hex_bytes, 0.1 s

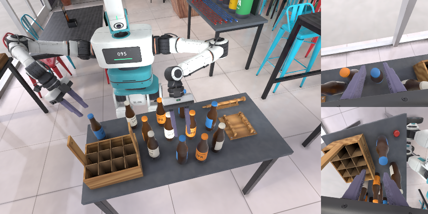R -433 642 608, 42 90 -7, 17 -1 99, 48. L 50 671 472, 11 83 -55, -98 0 -19, 48. Base. Camera 936, -5 73 68, 100 7 0

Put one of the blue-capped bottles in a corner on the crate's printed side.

8008008008008008009EF7EC7F782C7FC808803A04800800800
